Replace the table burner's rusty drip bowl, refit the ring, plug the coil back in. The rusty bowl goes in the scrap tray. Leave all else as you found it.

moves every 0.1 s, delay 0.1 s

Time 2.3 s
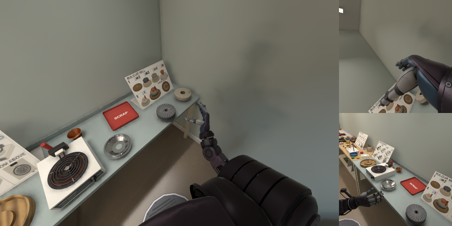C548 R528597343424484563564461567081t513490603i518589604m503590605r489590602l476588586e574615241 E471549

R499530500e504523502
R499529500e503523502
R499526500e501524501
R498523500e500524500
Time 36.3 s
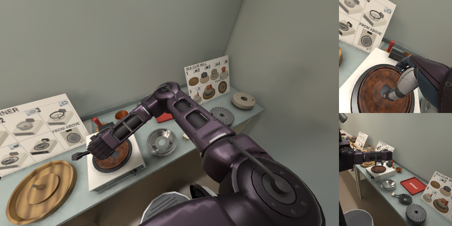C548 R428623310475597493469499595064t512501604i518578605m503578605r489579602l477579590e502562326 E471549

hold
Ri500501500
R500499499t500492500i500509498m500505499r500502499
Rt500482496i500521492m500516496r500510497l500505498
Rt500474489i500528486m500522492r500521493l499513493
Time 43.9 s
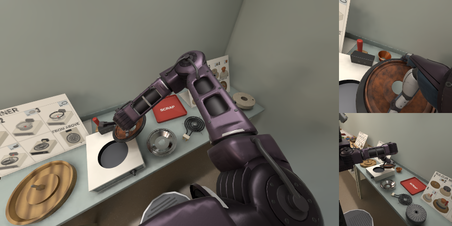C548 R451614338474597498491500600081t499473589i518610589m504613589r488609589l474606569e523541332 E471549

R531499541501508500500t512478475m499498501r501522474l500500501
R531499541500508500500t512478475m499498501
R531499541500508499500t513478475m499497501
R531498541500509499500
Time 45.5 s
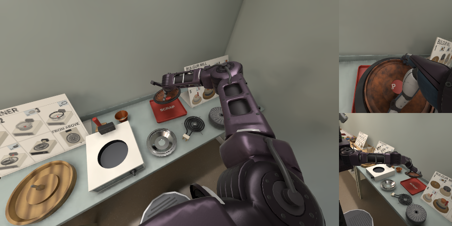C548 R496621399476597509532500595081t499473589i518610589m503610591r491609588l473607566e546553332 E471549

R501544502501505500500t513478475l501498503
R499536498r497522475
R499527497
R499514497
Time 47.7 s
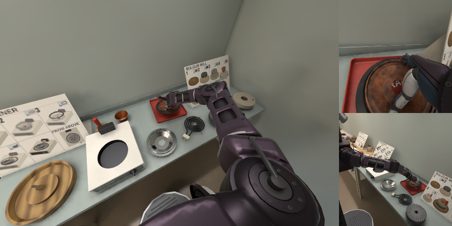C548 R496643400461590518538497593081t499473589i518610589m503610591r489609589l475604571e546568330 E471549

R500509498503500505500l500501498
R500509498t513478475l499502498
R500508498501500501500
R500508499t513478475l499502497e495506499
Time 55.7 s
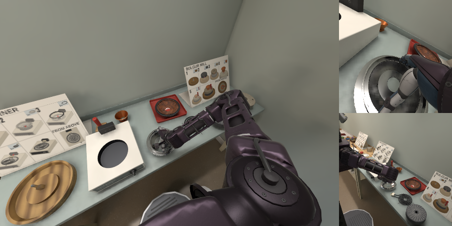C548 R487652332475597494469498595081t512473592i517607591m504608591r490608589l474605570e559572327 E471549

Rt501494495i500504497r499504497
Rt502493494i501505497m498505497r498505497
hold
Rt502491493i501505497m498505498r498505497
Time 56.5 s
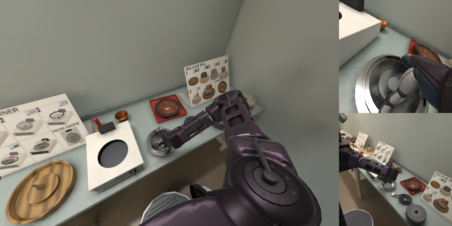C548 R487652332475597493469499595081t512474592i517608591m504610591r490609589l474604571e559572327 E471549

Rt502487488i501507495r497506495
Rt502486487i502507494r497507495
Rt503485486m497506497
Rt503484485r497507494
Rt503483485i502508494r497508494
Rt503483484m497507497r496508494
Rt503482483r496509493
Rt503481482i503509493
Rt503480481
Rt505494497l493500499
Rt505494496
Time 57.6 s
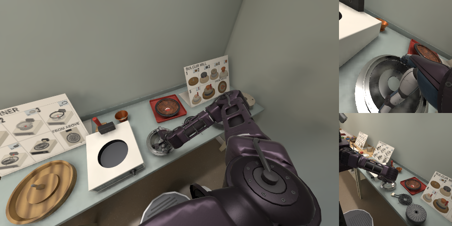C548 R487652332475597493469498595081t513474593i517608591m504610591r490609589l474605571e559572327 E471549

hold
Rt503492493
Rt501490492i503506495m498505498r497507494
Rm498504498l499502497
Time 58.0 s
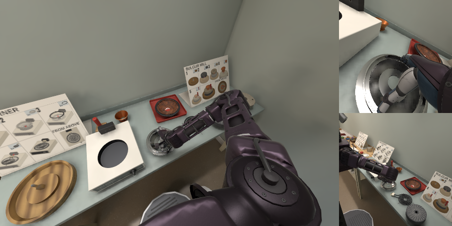C548 R487652332475597493469499595081t515476594i517611589m503612591r489611588l468603572e559571327 E471549

hold
hold
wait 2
R499500500
R499495500
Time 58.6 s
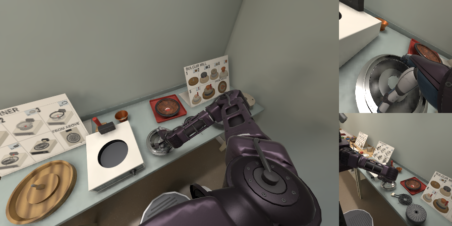C548 R487652332475597493469499595081t515476595i517610590m503612591r489611588l468604572e559571327 E471549

R499488500500499500500
R499481500t502491494
R500473499e507481502
R500465499
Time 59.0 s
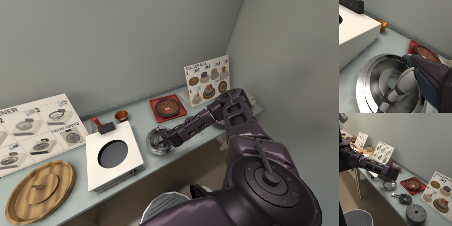C548 R487647331475597492468500595081t514477596i517612589m502613590r489612587l468604571e561568326 E471549

R499457499t502489492i502504497m500502499r498505496
R499451499t502488491
R498445498i502503498e511468499
R495443497e507466500
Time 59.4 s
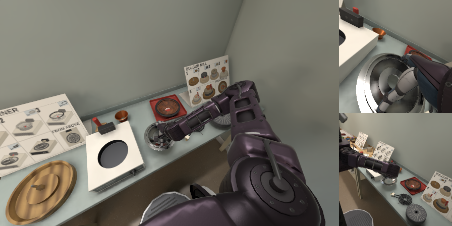C548 R487632331475597492468500595081t515478596i518612589m502613590r489612587l468604571e565558326 E471549

R483446493e491470506
R471454488
R457469482
R449483478e439489516
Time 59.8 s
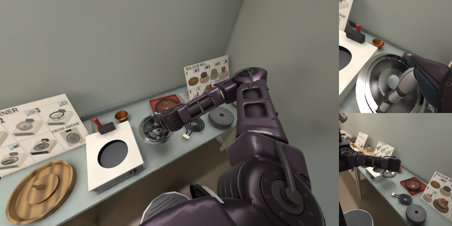C548 R480613329475597492469500595081t515477596i518612589m502613591r489612587l468604571e557549330 E471549

R444493476e424484512
R443497476e419474505
R444498476e419471496
R445498476e427479490
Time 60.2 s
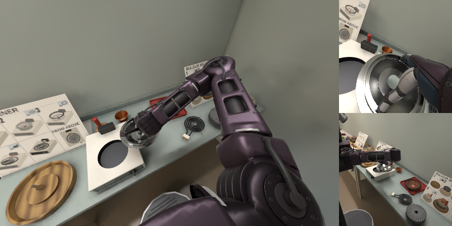C548 R460611320476597492468500595081t515477596i518612589m502613591r489612587l468605570e528541333 E471549

R445499476e430483483
R446500476e437491480
R446505477e441501478
R450512478e452514481
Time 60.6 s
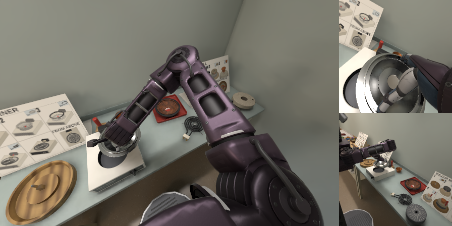C548 R440611312476597492468500595081t515477596i518612589m502613591r489612587l468605570e504537326 E471549

R466526484e465524486
R483536492e482535494
R497536498
R501527500
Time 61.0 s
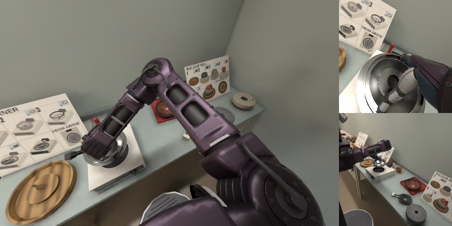C548 R428621308476597492468500595081t515477596i518612589m502613591r489612587l468605570e495548323 E471549

R502514499
R500505499
hold
hold
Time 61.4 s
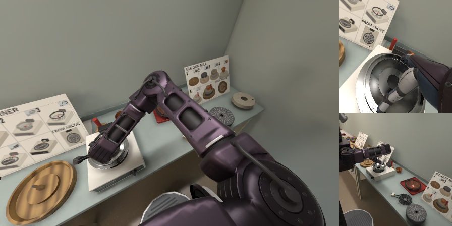C548 R428627308476597492468500595081t515477596i518612589m502613591r489612587l468605570e494552323 E471549

R501499499
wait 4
R501506499500501499500
R502513499499501498500
R502519498
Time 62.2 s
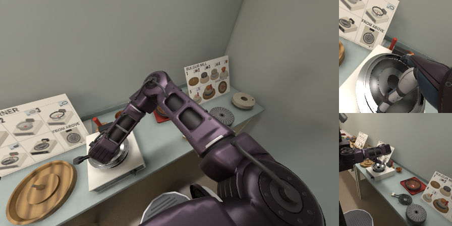C548 R428628308476597492469500595081t515477596i518612589m502613591r489612587l468605570e494553323 E471549

R502519499499500498500
R501516498
R501512499e498508498
R500510498e498507498
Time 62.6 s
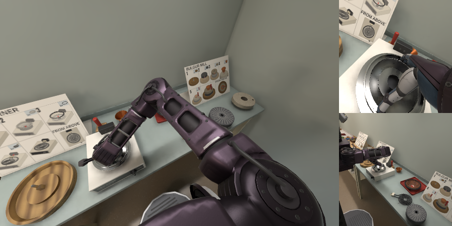C548 R429635308478597491469502595081t515477596i518612589m502613591r489612587l468605570e494558322 E471549

R500509499e498506498
R500506499e499503499
hold
hold
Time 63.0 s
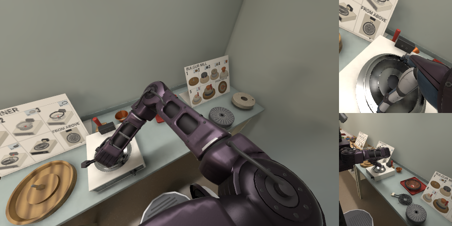C548 R429638308478597491469502595081t515478596i518612589m502613590r489612587l468605570e493559322 E471549

hold
R500498500t498496497i500492505m501492505r500494505l508496504
hold
R499497501t498497498i500493505m501492505l507496505
R500497500i499496503m501493504r500495504
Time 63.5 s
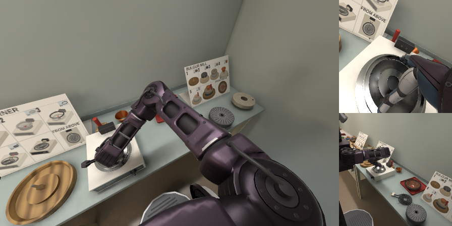C548 R429638308478597491469502595081t514475594i518605593m503609593r489607591l475600576e493559322 E471549

R499497501i500498502
hold
Rt500508505i500495503m500496502
Rt501522510i499487506m500492503
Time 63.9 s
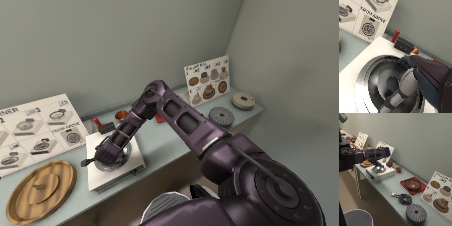C548 R429637309478597491469502595081t513475594i518603595m504603597r489604594l476600576e493558322 E471549

Rt502531511i499483506m500490503
Rt500495497i500504498m500502499
hold
R500496499
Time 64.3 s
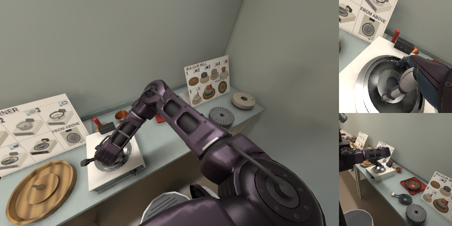C548 R429637309478597491469502595081t513491602i517594600m504598599r489604594l476600576e494558322 E471549

R500489499
R500478499
R500468500500501500500e504475504
R501461501499501499500
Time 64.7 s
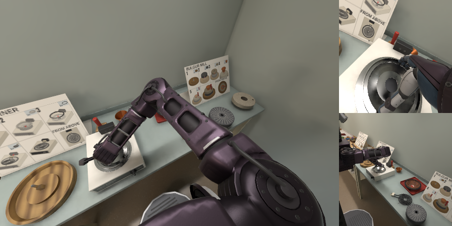C548 R429632309478597491469502595081t512477596i518602596m504602597r489604594l476600576e495554323 E471549

R504455504498502499500
R512460513497504498500e520468509
R523472527495505497500e531474513
R532486537495506496500e540483516
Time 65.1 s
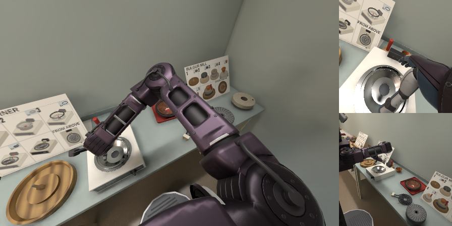C548 R431616312479597489473505596081t512477596i518602596m504603597r489604594l476600576e501542326 E471549

R536494543494506496500e544490516
R538498543495506496500e545494514
R537499543495506496500e544494511
R537502542495506496500e540498508
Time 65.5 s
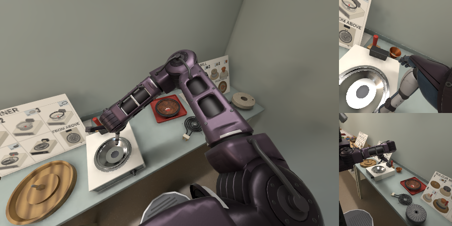C548 R445614328483597483481514597081t512477596i518602596m504603597r489603594l476600576e518539331 E471549

R536505543495506496500e537500506
R533513539495506496500e531507505
R526521531496506497500e518510503
R517527519497505497500e507514502
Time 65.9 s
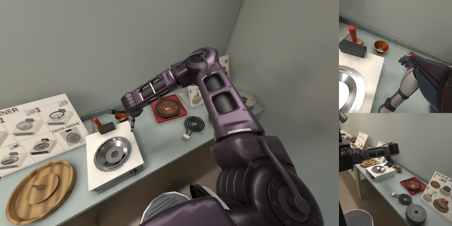C548 R458617343486596477489521597081t512477596i518602596m504603597r489603594l476600576e529541333 E471549

R508525509498503498500
R502518502
hold
hold
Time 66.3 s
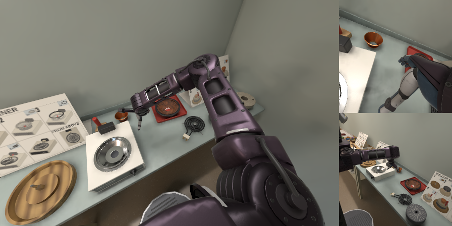C548 R462625347487596475493524597081t512477596i518602596m504603597r489603594l476600576e529545333 E471549

hold
hold
hold
B501497501
B504488506
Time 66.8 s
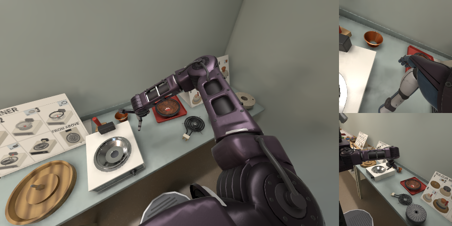C548 R462626347487596475493524597081t512477596i518602596m504603597r489603594l476600576e529545334 E471549

B508476512
B512463518
B516453523
B518445527
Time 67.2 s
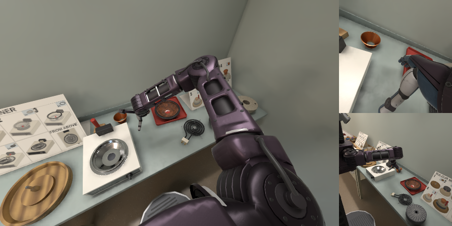C548 R462625347487596476493524597081t512477596i518602596m504603597r489603594l476600576e530545334 E471549

B519443529
B520442529
B519445528
B517451525
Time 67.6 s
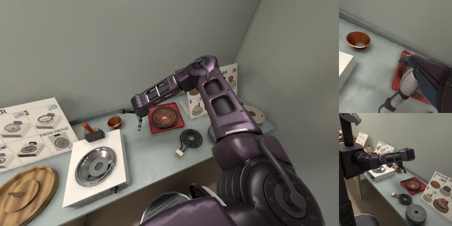C548 R462626347487596475493524597081t512477596i518602596m504603597r489603594l476600576e528545333 E471549

B513460520
B509472514
B505484508
hold
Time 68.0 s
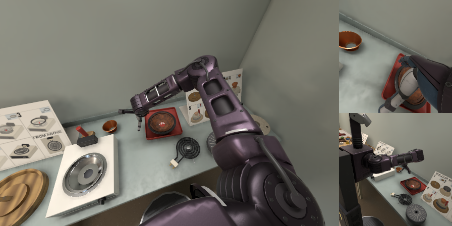C548 R461626346487596475493524597081t512477596i518602596m504603597r489603594l476600576e527545332 E471549

hold
hold
hold
hold
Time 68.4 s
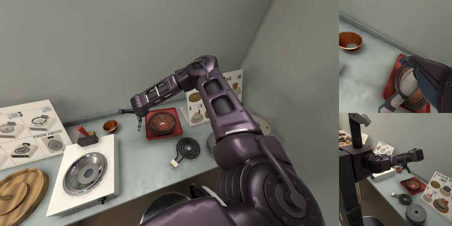C548 R462625347487596475493524597081t512477596i518602596m504603597r489603594l476600576e529545334 E471549

hold
hold
R500499499
R504499504499501499500
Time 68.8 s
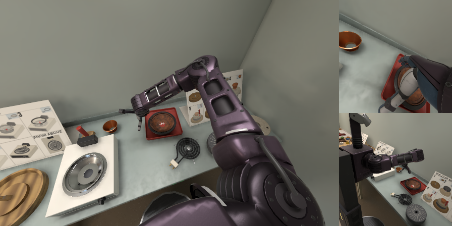C548 R462626347487596475493524597081t512477596i518602596m504603597r489603594l476600576e529545333 E471549

R510499510499502499500
R517500520498503498500
R523500527496504498500
R529500534495505497500
